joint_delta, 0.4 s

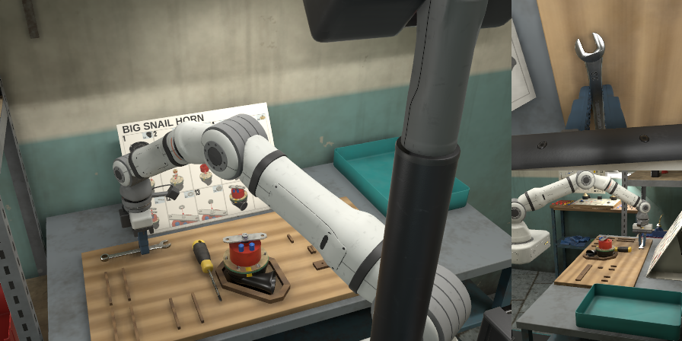R joints -28 63 59 0 57 -62, 686 330 890, 0 0 -100, -100 0 0, 13. Torso joints 565. Base. Camera -400 420 1704, 82 -29 -50, -34 -94 -1

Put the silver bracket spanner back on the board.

R500501499500501500512
